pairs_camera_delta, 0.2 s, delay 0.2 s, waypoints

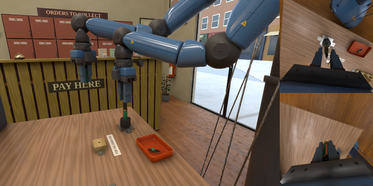R -234 -59 694, 0 97 26, 65 -20 73, 18. L -59 21 626, 0 97 26, 59 21 -78, 28. Base. Camera 309, -1 -97 -26

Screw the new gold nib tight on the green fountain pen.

R: position x=+0 y=+0 z=+0 grip=-18 | L: position x=+0 y=+0 z=+0 rotation rx=+0.4 ry=-14.5 rz=-4.0 grip=-28 | base forward=+0 left=+0 turn_left=-0.1
